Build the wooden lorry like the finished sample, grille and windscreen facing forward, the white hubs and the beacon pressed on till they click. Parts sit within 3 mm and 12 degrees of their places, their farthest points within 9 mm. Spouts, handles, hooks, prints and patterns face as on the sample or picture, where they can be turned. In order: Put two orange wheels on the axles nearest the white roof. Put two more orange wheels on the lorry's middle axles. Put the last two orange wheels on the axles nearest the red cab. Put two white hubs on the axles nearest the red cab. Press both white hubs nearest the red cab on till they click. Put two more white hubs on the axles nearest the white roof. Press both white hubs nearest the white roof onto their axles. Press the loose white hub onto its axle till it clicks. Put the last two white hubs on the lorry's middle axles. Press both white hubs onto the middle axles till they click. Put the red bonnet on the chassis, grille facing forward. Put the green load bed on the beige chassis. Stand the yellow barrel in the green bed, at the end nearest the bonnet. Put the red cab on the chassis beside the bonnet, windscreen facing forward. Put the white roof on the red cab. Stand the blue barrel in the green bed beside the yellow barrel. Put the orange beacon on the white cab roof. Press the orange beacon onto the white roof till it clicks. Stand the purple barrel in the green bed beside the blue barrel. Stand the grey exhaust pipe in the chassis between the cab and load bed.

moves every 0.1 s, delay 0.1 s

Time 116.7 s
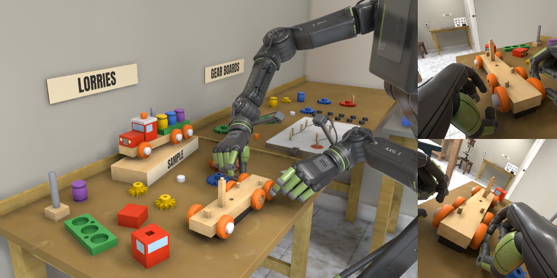C519 R512603466500588453454459421008t518531607i518562609m506545563r489542556l478542551e551531564 L535602450436576510554536576015t517475606i517432608m506457574r490460566l478461559e609571395

hold
hold
Rt498503498i501493496r500501500
Rt499502499i501497498
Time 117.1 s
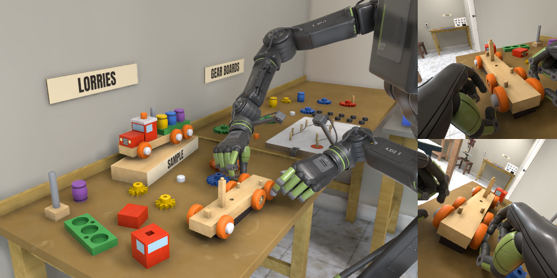C519 R512603466500588453454459421008t518531607i518562609m506545563r489543556l478542551e551531564 L535602450435576510554536576015t517475606i517432608m506457574r490460566l478461559e609571395

Rt501500500i500499500r500499500
Rt501498500i500502500r500499500
Rt500495500i499504500
Rt499493500i499508500m500499503r500499502l500499501
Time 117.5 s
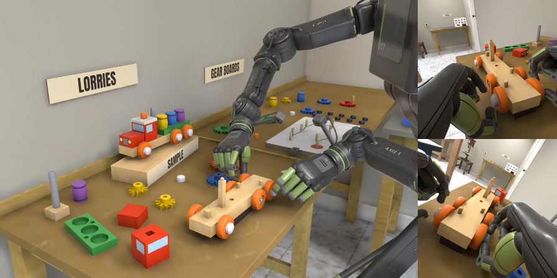C519 R512603466500588453454459421011t518528607i518563608m506545563r490542556l478542551e551531564 L535602450435576510554536576015t517475606i517432608m506457574r490460566l478461559e609571395

Rt499497500i499505500m500499507r500497503l500500503
Ri500502499m500498507r500499506l500499504
Rm500500506
R500498502m500500505r500499503l501497504
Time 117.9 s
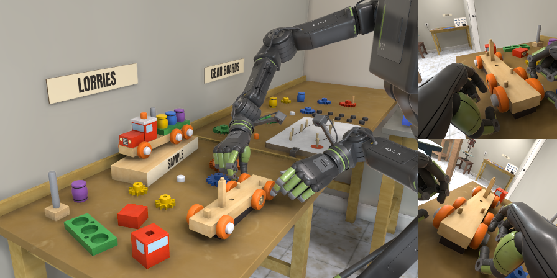C519 R512603466500588453454459421016t517525607i517568608m506543570r490540561l478541555e551531564 L535602450435576510554536576015t517475606i517432608m506457574r490460566l478461559e609571395

R498498503r500500502l501498503
R497497504r500500502l501499503
R496495505r500500502
R495491505r500500502
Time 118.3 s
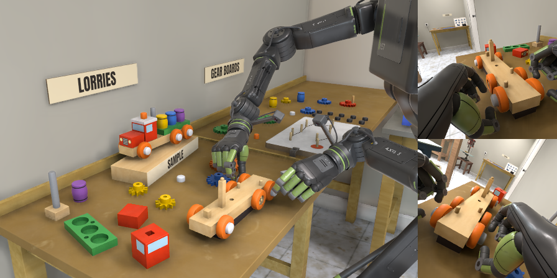C519 R510602467500588453454459421015t517525607i517568608m506543574r490540564l479539558e550530565 L535602450435576510554536576015t517475606i517432608m506457574r490460566l478461559e609571395

R496487504l500500501
R498482503r500501501
R499478502
R500481501
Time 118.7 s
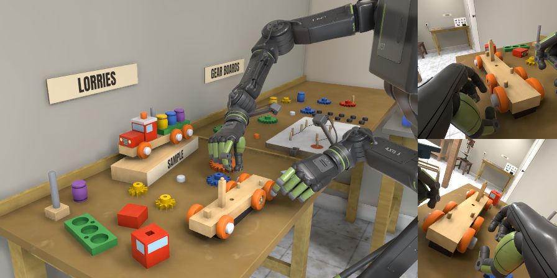C519 R508595468500588453454459421015t517525607i517568608m506543574r490540566l478539559e549524566 L535602450435576510554536576015t517475606i517432608m506457574r490460566l478461559e609571395

R501491501501500500500
hold
hold
hold
R500498500500501501500
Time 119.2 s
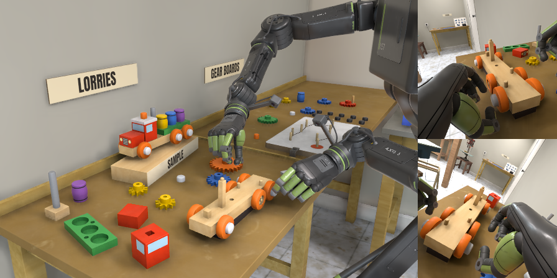C519 R508593468500589454454459421015t517525607i517568608m506543574r490540566l478539559e548521566 L535602450436576510554536576015t517475606i517432608m506457574r490460566l478461559e609571395

R496497499500503502500
R488495497500505502500
R480492495500509503500
R474492494502513504500
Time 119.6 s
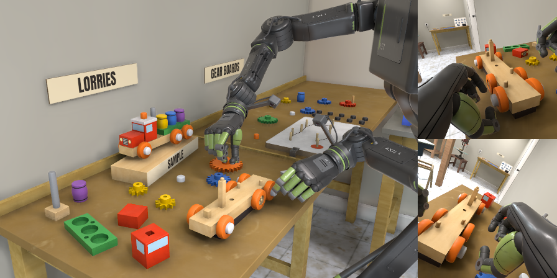C519 R503591467494589454449458425015t517525607i517568608m506543574r490540566l478539559e549524566 L535602450435576510554536576015t517475606i517432608m506457574r490460566l478461559e609571395

R471493497504515503500e502514492
R470494501506516499500e503516491
R475498506508516495500e504519491
R485503509510514490500e505521490
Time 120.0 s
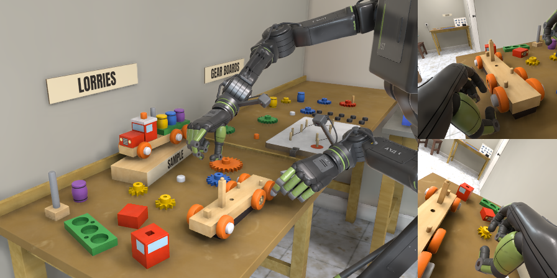C519 R490590467486593465432466435016t517525607i517568608m506543574r490540566l478539559e550530562 L535602450436576510554536576015t517475606i517432608m506457574r490460566l478461559e609571395

R496507511510510485500e506521490
R507509512508504481500e506520490
R518509510506498478500e507519490
R527506507503494477500e507518490
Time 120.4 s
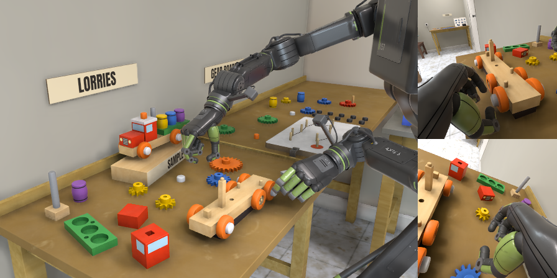C519 R493594472511597478422495438016t517525607i517568608m506543574r490540566l478539559e553539558 L535602450436576510554536576015t517475606i517432608m506457574r490460566l478461559e609571395

R532501504500490478500e507516491 L501499501
R532497503497488480500e506514491
R529494502495488483500e506512493
R524492502494489487500e505509494
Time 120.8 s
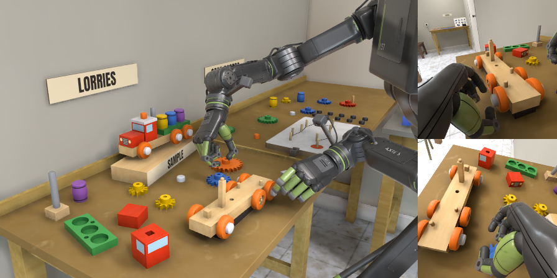C519 R508593473543588479434515426016t517525607i517568608m506543574r490540566l478539559e556546555 L535602450435576510554536576015t517475606i517432608m506457574r490460566l478461559e609571395

R518493502494492491500e503507495
R510495501496495495500
R504498501
hold
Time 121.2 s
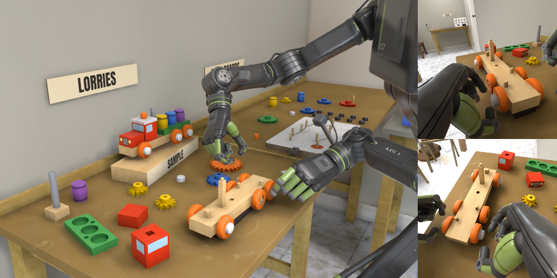C519 R513591473553582478443515420016t517525607i517568608m506543574r490540566l478539559e557548554 L535602450435576510554536576015t517475606i517432608m506457574r490460566l478461559e609571395

hold
R502510501 L505502504499503499500
R502520500 L509506507499506498500
R503525500 L511508507499507498500
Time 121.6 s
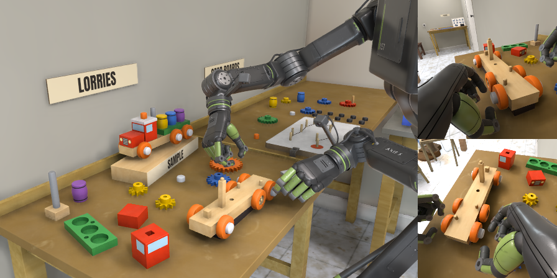C519 R513596473553582478442516420016t517525607i517568608m506543574r490540566l478539559e558549553 L537604452437577512558535573015t517475606i517432608m506457574r490460566l478461559e610570394

R503522499500500500500 L510508506498506498500
R502513500 L506505504
R501504501
hold
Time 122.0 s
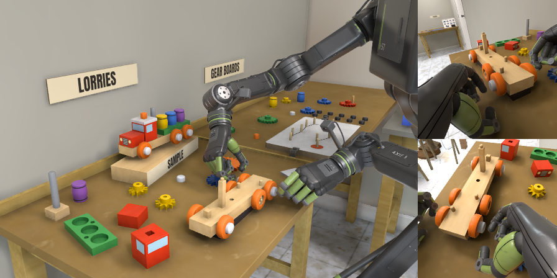C519 R514603473553582478443516420016t517525607i517568608m506543574r490540566l478539559e559551550 L539606453439578514562536570015t517475606i517432608m506457574r490460566l478461559e611570393

hold
R502500500500495499500 L499498503
R504502500500490499500e493490484 L498498504
R504501499499492499500e494490490 L498499503
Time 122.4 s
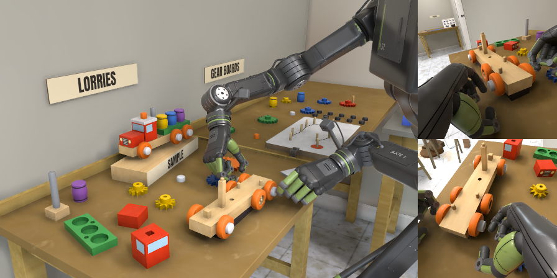C519 R514603473556581482449516416016t517525607i517568608m506543574r490540566l478539559e558549547 L539606454439578514562535570015t517475606i517432608m506457574r490460566l478461559e610570394

Re496495498 L498499502
R504499499 L497499503e494500500
R506499498 L496499505
R508500496e499499503 L495500505
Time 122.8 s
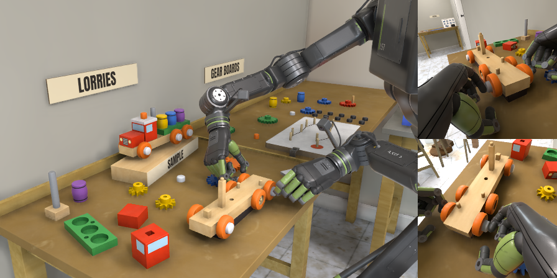C519 R515603472556581483451516415015t517525607i517568607m506543574r490540566l478539559e557548547 L537606455439578514562535570015t517475606i517432607m506457574r490460566l478461559e608571395

R510501494e499499503 L494500506
R512501492 L492500508
R515501491i500501502 L490500510
R517501489 L488500511
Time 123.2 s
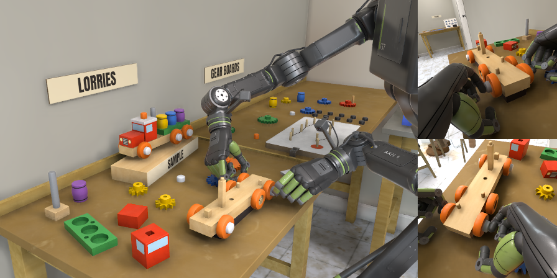C519 R515604472555582482448516416015t517525607i517567605m506543574r490540566l478539559e557548549 L537607455439578513561536571015t517474606i518433605m506457574r490460566l478461559e608572396

R519502487i499501504 L487501512501503500500i499499504
R520502486 L487500512i499498505
Ri499502505
Ri499502506 Lt499500500i499497506
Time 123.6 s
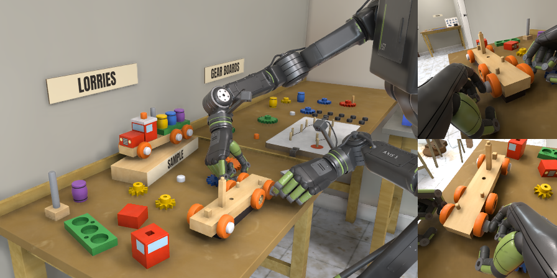C519 R515604472554582481447516417015t517525607i518567605m506543574r490540566l478539559e557548550 L536607455439578513560535572014t517474606i518433604m506457574r490460566l478461559e608572397

R500499501500500500500i499504506 L500499501500500500500i499497507
Rt500499500 Li498496508
Ri499504504 Li499496505
Ri500501500
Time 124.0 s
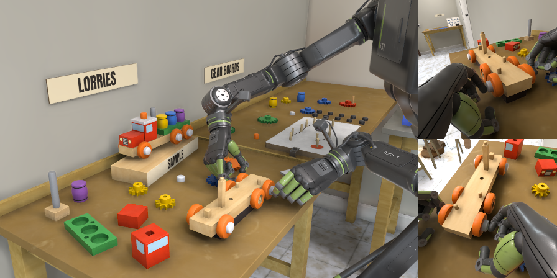C519 R514604473554582480445516418017t517525607i517570610m506543574r490540566l478539559e557548550 L536607455438578513559535572015t517474606i517431610m506457574r490460566l478461559e609572397

Ri500500499 Li500498501
Li500499500
R503499500500497500500i500499499 L501499500499502500500i500499499
R500499501499494499500 L504497498499504499500t500500501
R498498502499494499500 L507497496499504499500i500499499
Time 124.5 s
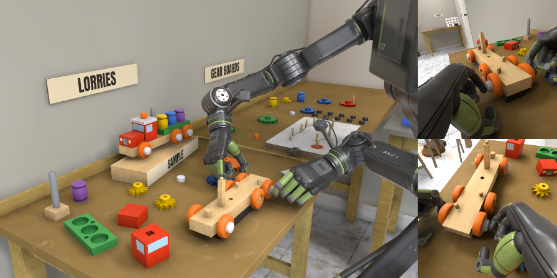C519 R514604473555582482448516416018t517524607i517570609m506543574r490540566l478539559e557547548 L537607455439578513561535571015t517474606i517431610m506457574r490460566l478461559e609571395

R499497502i500499499 L509498495i500501498
L508498496
L505498499
Lt500500499
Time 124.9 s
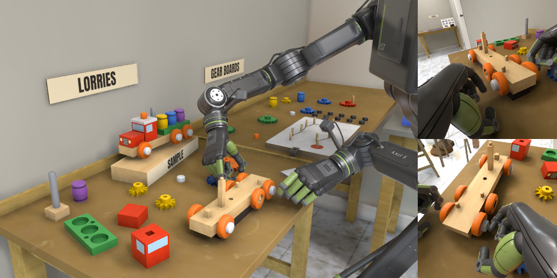C519 R514604473556581483452516414017t517524607i517569608m506543574r490540566l478539559e556546547 L540606453440579515563535569015t517474607i517431608m506457574r490460566l478461559e610569393

hold
hold
hold
R498492505500501501500t500499500i500501500e497495507 L504495500t500502500i500499500
R496487511501503502500 L506491499499501499500
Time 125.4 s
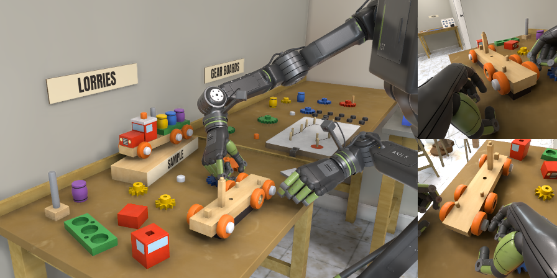C519 R514603473556581483452516414017t517524607i517569608m506543574r490540566l478539559e556546548 L540606453440579515563535569015t517474606i517431608m506457574r490460566l478461559e611569392

R501486520502507504500 L505488500498503497500
R509489528503511506500 L503487501498504496500e493494493
R514491534504514507500 L500486502497504495500
R518491540506516507500 L494483503495506493500
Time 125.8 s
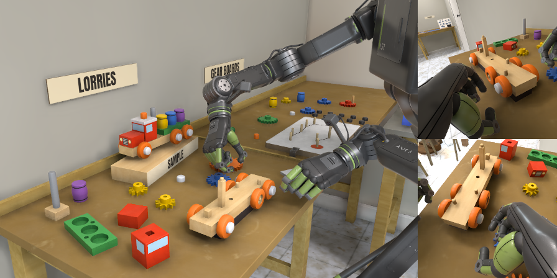C519 R514599483547586480440515422018t517524607i517570608m506543574r490540566l478539559e559546569 L541602453445582515568534565017t517476606i517430608m506457574r490460566l478461559e609567390

R522491545507518508500 L489479505493509491500
R525491550508521509500 L484479508492511490500
R527491552509522508500 L478481511490511489500
R527492553511523507500 L475484513489512489500e463496511
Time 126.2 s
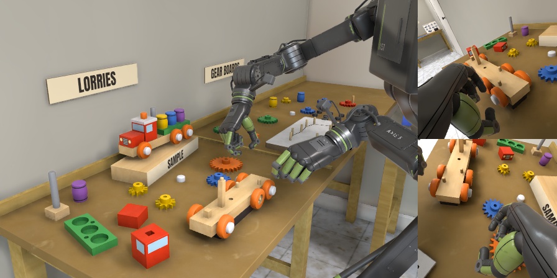C519 R522596504529594480418513445018t517524607i517570608m506543574r490540566l478539559e571543595 L536594455459590512580530551017t517476606i517430608m506457574r490460566l478461559e598565391

R526494554513524506500 L474487513489513490500e462494512
R526494554513524505500 L473490513488513491500e465494514
R526494553514524504500 L473492513488512491500e466494516
R525495553515524503500 L473494513487512492500
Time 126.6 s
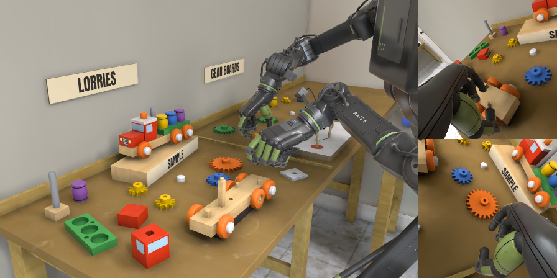C519 R533593528514599490403511480018t517524607i517570608m506543574r490540566l478539559e585540609 L524589460475597502592524530017t517476606i517430608m506457574r490460566l478461559e582563397

R525497553515524501500 L474496513487513493500
R525497554515524500500e518491514 L474496513487513495500
R525496554515524498500e515490512 L475497513486513496500
R525497553515524496500e514491510 L475498512486513496500
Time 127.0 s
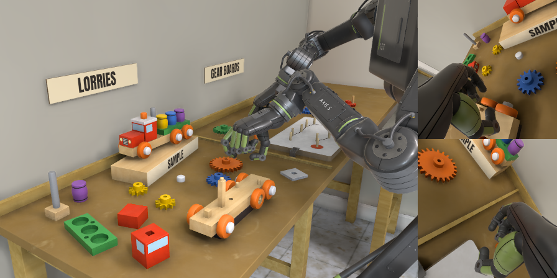C519 R544592552510599507402509518018t517524607i517570608m506543574r490540566l478539559e594536617 L513588465483598486598518508017t517476606i517430608m506457574r490460566l478461559e570559404

R524498554515525495500e513492509 L475499512486513497500
R523499554515525494500e513491509 L476500512486513498500
R524499554514525493500 L477501512486513498500
R524499555514525491500 L477501512487514500500
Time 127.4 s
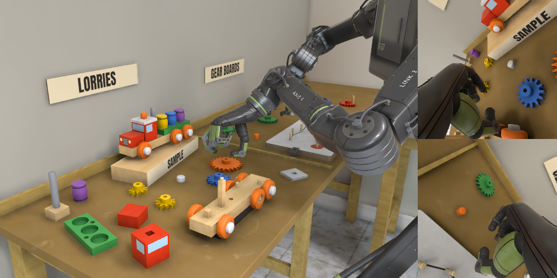C519 R554591577522595521416507554018t517524607i517570608m506543574r490540566l478539559e601531621 L501588470484593467598512485017t517476606i517430608m506457574r490460566l478461559e560554412

R524500555513525490500 L477503511487514501500
R523500554511525489500 L477503511486513501500
R523500555510525489500 L478504511486513502500
R523501555509525488500 L479505510487514503500
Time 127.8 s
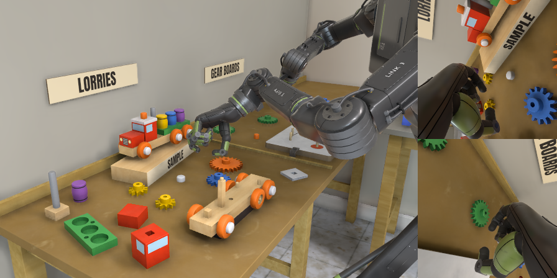C519 R565591601544586524444505583018t517524607i517570608m506543574r490540566l478539559e608526625 L490590475475584452593506463017t517476606i517430608m506457574r490460566l478461559e554550419

R523502555508525487500 L480506510487514504500
R523503555507524487500 L480508510487514505500
R524505555505524487500 L481511508488514505500
R521510549504522488500e497499500 L486513506490512504500
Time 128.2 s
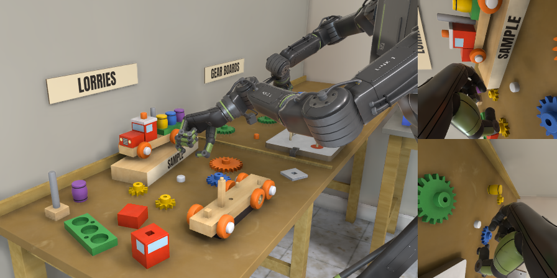C519 R576592626567573512480503598018t517524607i517570608m506543574r490540566l478539559e612523626 L480593479460572443582501443017t517476606i517430608m506457574r490460566l478461559e551548425

R517516539503518490500 L492516503493509504500e498500506
R510513523502511494500 L497513501496505503500
R505505508501504498500 L500505499499502501500
hold
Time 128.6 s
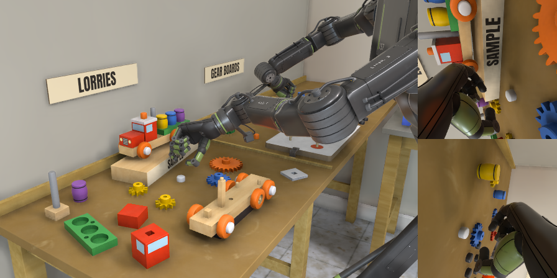C519 R582597640577564496504501600018t517524607i517570608m506543574r490540566l478539559e609525625 L476599481450564441575498434017t517476606i517430608m506457574r490460566l478461559e551549426

hold
R501499499
R500499499500500500500
R500499499 L500499499
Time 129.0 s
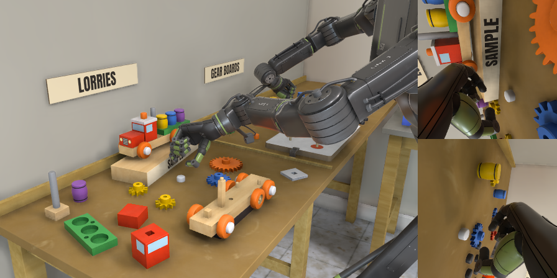C519 R583597640576564497503501600018t517524607i517570608m506543574r490540566l478539559e609525625 L477599481450564442575499434017t517476606i517430608m506457574r490460566l478461559e551549426

L500499498
L500499497
hold
hold
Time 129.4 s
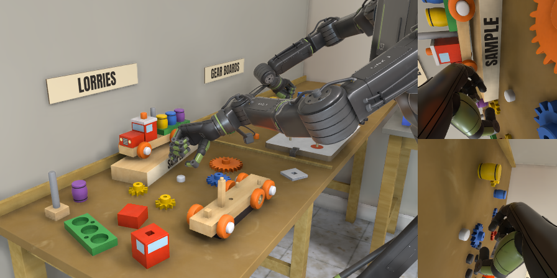C519 R582597640577564497503501600018t517524607i517570608m506543574r490540566l478539559e609525625 L476599480450564442575499434017t517476606i517430608m506457574r490460566l478461559e551549426

hold
R501513499 L501513499
R501525499501500500500 L502525499
R500524499 L502524500
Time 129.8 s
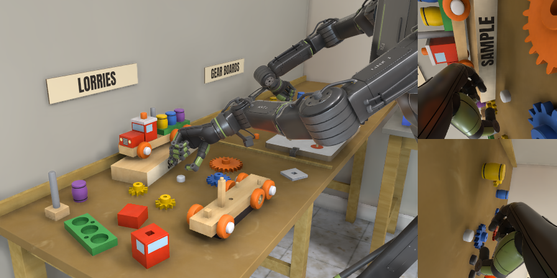C519 R582603640577564497503501600018t517524607i517570608m506543574r490540566l478539559e608528624 L477604480450564441575498434017t517476606i517430608m506457574r490460566l478461559e553551427

R501515499 L501514500
R501506499 L501506499
hold
hold
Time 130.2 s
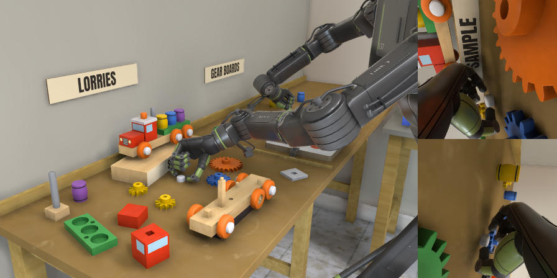C519 R582607640577564497503500600018t517524607i517570608m506543574r490540566l478539559e606531623 L477609481450564442575499434017t517476606i517430608m506457574r490460566l478461559e554553429

R501499499
R501499499
hold
R501498498
R501498497
hold
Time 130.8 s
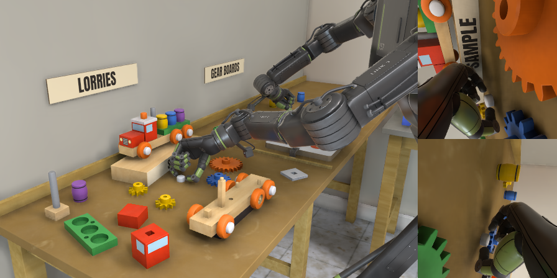C519 R582607639577564497503500600018t517524607i517570608m506543574r490540566l478539559e607531623 L477609481450564442575499434017t517476606i517430608m506457574r490460566l478461559e554553428

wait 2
Rt500505499i500495500 Lt501495500i501505500
hold
Ri501495500 Li500505500
Ri501495500 Lt500498500i500505500
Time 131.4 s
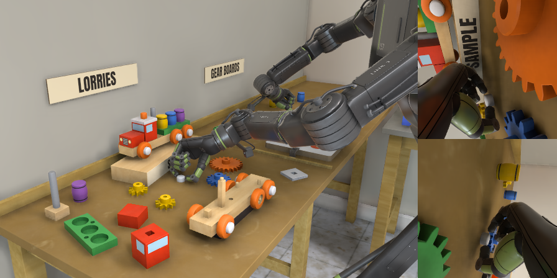C519 R582607639577564497503500600012t517528606i517566608m506543574r490540566l478539559e607531623 L477609480450564442575499434011t518472606i518435608m506457574r490460566l478461559e554553428

Rt501501500i501495500 Li501505500
Rt500502500i500495500 Lt500498500i501505500
Rt500503500i500495500 Lt500501500i500501499
Rt500501500i500499499 Lt500498499i500502498m500500498r500500498l501500499
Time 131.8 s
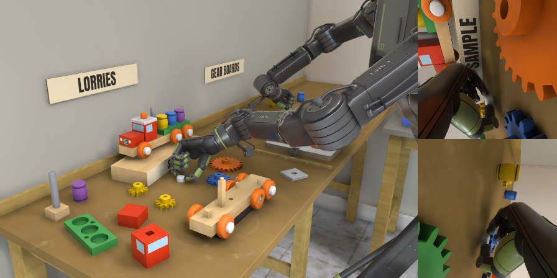C519 R582607639577564497503500600008t517529606i518561608m506543574r490540566l478539559e607531623 L477609480450564442575499434008t517471607i518439609m506457574r490460566l478461559e554553428

Rt501503498i501497497m500500498r500500498l501501498 Lt500498498m500500497r500500497l501500497
Rt501503498i501496497m500500497r500500497 Lt500496499i500504499m500500497r500500497
R501495499t501504498i501494498m500500497r500500497l501501497 L501496499m500500497r500500497l500500498
R501488499m500500497r500500497 L501490499t500498499i500504499m500500497r500500497l500500498
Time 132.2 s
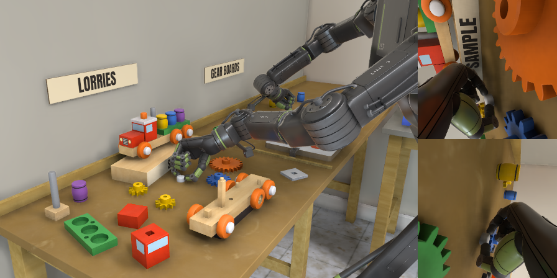C519 R582607639577564497503500600008t518530606i518562608m506543571r490540564l479540558e607530623 L477609480450564442575499434008t518470607i518438608m507457571r490460563l479461557e553553428

R497480493499497502500t500504498m500500497r500500497l500500498 L500485499501499499500r500499498l500499498
R491475482498491507500t499504498m500500497r500500497l500500498 L501481500503497496500
R484476469496486511500 L503477500506493492500i501504498
R479481458494482513500m500500497r500501497l500501498 L506475501508489488500e491487504
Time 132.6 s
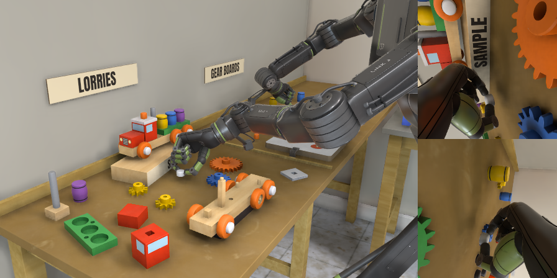C519 R579599634572569503494503600007t518530607i518562609m506544568r490540560l479540555e610525626 L477602481455568442577497437007t518470607i518438609m507457568r490459560l479460554e552550427

R476486453492481513500 L509476503510487486500
R475490452491482513500m500500497r500501497l500501498 L511476504511487486500
R475492453490482513500 L512477503511487487500
R475492453489482512500 L513478503512486488500
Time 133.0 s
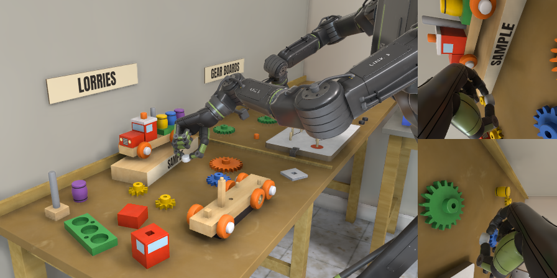C519 R568595615554583512465510593007t518530607i518562609m506544565r490541557l478541552e610524625 L481593482481583448587489452007t518470607i518438609m507457568r490459560l479460554e549545429

R474493452488482511500m500501499r500501499l500501499 L515480503513486489500
R474494453487482510500 L515481503513486489500
R474495453487483509500e487505496 L515482502512485489500
R474496454486483508500e486505495 L515482503513485490500
